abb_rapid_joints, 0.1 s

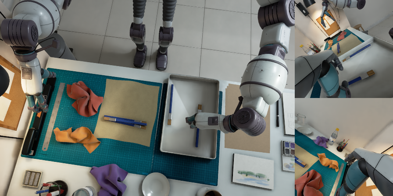R joints 37 27 -3 109 25 -91 10, 707 -339 226, 0 0 -100, 100 0 0, 119, tips 21 -14 152, 30 130 154, 6 130 155. L joints 57 42 -43 71 93 -76 -76, 721 294 70, 0 -3 -100, -7 100 -3, 25, tips 24 -25 134, 25 -86 135, 9 -54 93. Torso joints 530. Base. Camera 924 78 1038, -29 -3 -96, -14 99 1
T_ROB_R: MoveAbsJ [36.9,26.8,-2.5,109.1,24.9,-90.6,10.5], vmax, fine, tool0;
T_ROB_R: g_MoveTo 119.0;
T_ROB_R: Set_thumb [21.3,-13.6,151.9];
T_ROB_R: Set_index [30.0,129.6,153.6];
T_ROB_R: Set_middle [5.7,130.3,154.5];
T_ROB_L: MoveAbsJ [56.9,41.6,-43.4,71.2,92.6,-75.8,-76.0], vmax, fine, tool0;
T_ROB_L: g_MoveTo 25.1;
T_ROB_L: Set_thumb [24.2,-24.5,134.4];
T_ROB_L: Set_index [25.3,-85.8,135.4];
T_ROB_L: Set_middle [8.5,-54.4,93.0];
Set_torso [529.7];
Set_base [0.0,0.0,0.0];

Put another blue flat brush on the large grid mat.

T_ROB_R: Set_index [30.0,129.5,153.6];
T_ROB_R: Set_middle [5.7,130.2,154.5];
T_ROB_L: MoveAbsJ [57.1,41.5,-43.8,70.9,91.9,-75.7,-75.9], vmax, fine, tool0;
T_ROB_L: g_MoveTo 14.4;
T_ROB_L: Set_thumb [24.1,-33.6,133.0];
T_ROB_L: Set_index [25.8,-80.8,135.4];
T_ROB_L: Set_middle [8.6,-54.7,93.2];
Set_base [0.1,0.2,0.0];
